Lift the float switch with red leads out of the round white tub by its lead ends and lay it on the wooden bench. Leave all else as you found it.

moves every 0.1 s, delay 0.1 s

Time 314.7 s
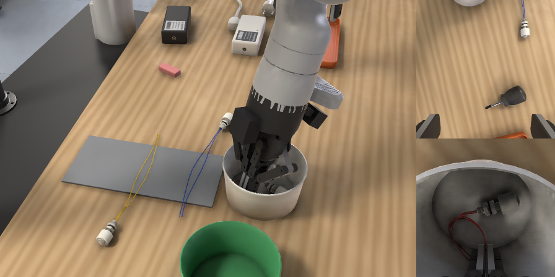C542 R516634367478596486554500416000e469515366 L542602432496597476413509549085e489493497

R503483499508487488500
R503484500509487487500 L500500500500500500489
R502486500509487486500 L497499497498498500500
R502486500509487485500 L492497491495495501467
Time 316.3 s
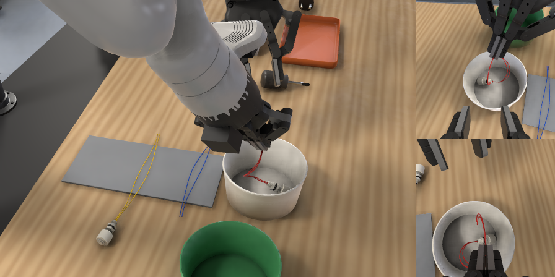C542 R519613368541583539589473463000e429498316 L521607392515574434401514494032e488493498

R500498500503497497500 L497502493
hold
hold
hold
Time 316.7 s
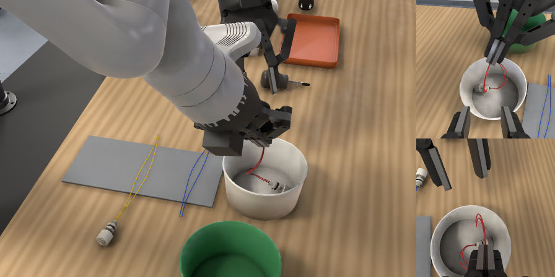C542 R519612368542580543589471466000e427501309 L520608390517572433401515491032e492495498

hold
hold
hold
hold
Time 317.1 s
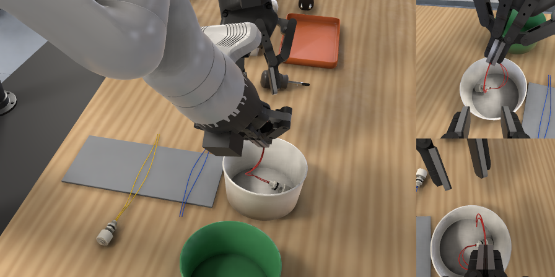C542 R519612367542580543589471465000e428501308 L520608390517572433401515491032e492495498

hold
hold
hold
hold
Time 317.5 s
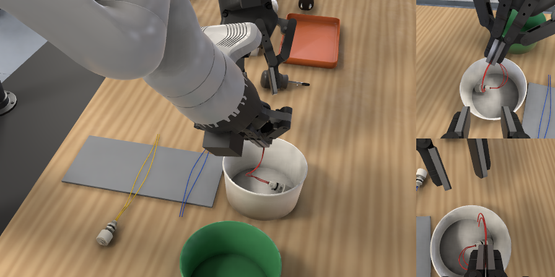C542 R519612367542580543589471465001e428501308 L520608390517572433401515491032e492495498

hold
hold
L501500500
hold
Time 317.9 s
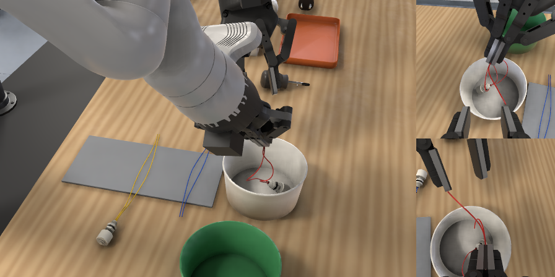C542 R520612367542580543589471465000e428501308 L520608390517572433401515491032e492495498

L500500500
hold
hold
hold
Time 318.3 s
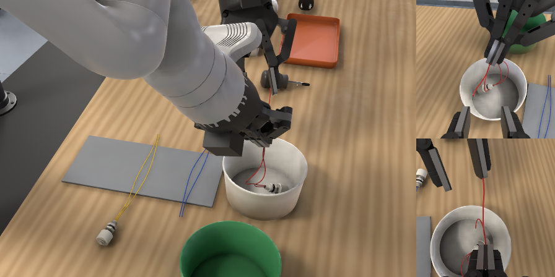C542 R519612368542580543589471465000e428501308 L520608390517572433401515491032e492495498

hold
hold
hold
hold
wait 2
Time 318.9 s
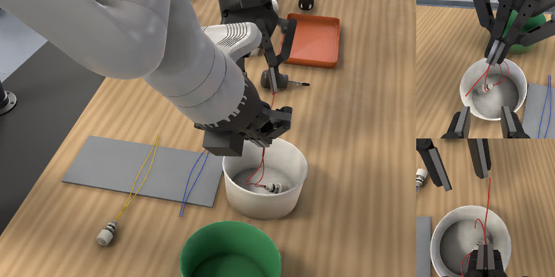C542 R520612368542580543589471465000e428501308 L520608390517572433401515491032e492495498

hold
hold
hold
hold
hold
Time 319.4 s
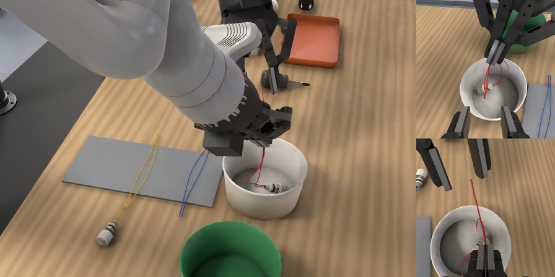C542 R519612368542580543589471465000e428501308 L520608390517572433401515491032e492495498

hold
hold
hold
hold
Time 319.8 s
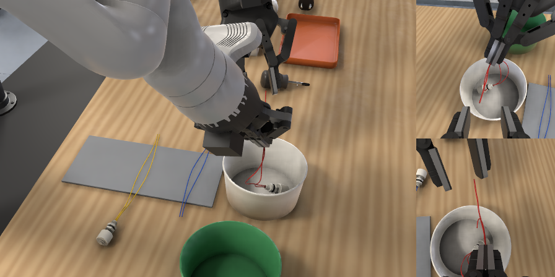C542 R520612367542580543589471465000e428501308 L520608390517572433401515491032e492495498

hold
hold
hold
hold
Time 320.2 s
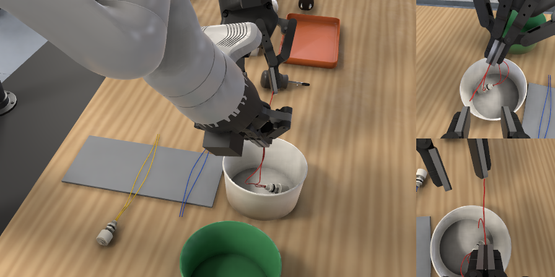C542 R519612368542580543589471465000e428501308 L520608390517572433401515491032e492495498

hold
hold
hold
hold
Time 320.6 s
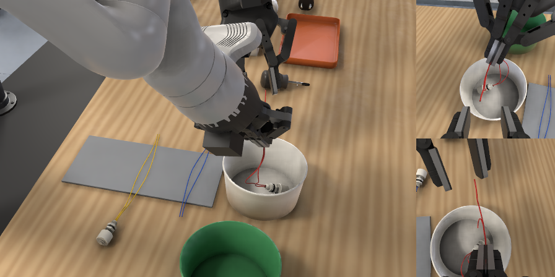C542 R520612368542580543589471465000e428501308 L520608390517572433401515491032e492495498

hold
hold
hold
hold
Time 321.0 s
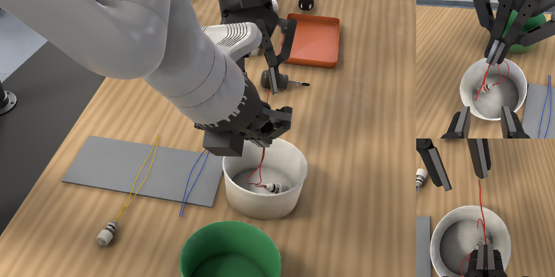C542 R519612368542580543589471465000e428501308 L520608390517572433401515491032e492495498

hold
hold
hold
hold
hold
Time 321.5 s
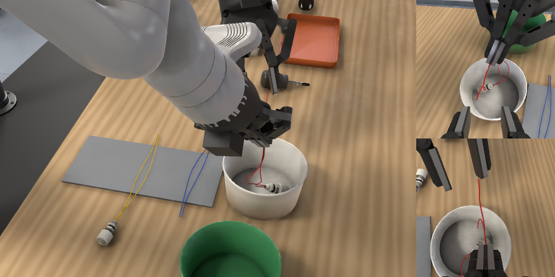C542 R519612368542580543589471465000e428501308 L520608390517572433401515491032e492495498

hold
hold
hold
hold
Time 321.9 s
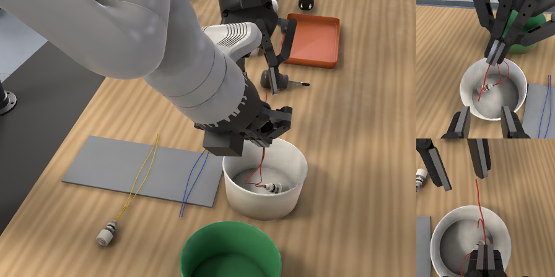C542 R520612368542580543589471465000e428501308 L520608390517572433401515491032e492495498

hold
hold
hold
hold
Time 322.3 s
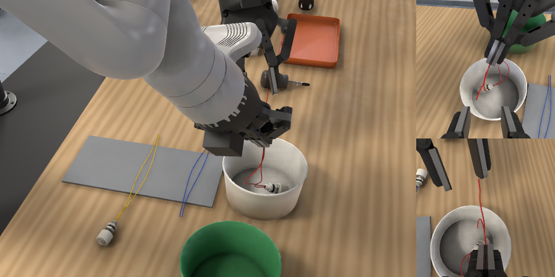C542 R519612368542580543589471465000e428501308 L520608390517572433401515491032e492495498

hold
hold
hold
hold
